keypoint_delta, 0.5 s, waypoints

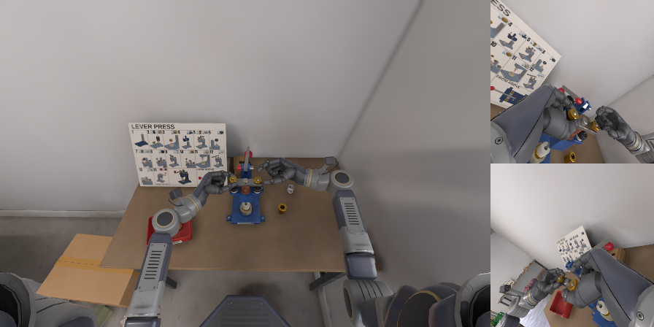R 59 490 378, -94 12 -31, -32 0 95, 23, tips 15 20 124, 15 73 125, 6 44 74, -10 40 66, -21 39 59. L -44 515 372, 97 12 21, 21 0 -98, 7, tips 15 -34 123, 16 -67 126, 7 -45 62, -11 -43 56, -22 -42 51. Base. Head 0 49. Camera 751, 0 75 66, 100 0 0

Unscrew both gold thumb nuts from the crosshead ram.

R499499500499502500499502500t500500500i500500500m500500500r500500500l501500499 L497499478489501550485501535t506465482i508543477m500500500r500500500l500500500 B500500500
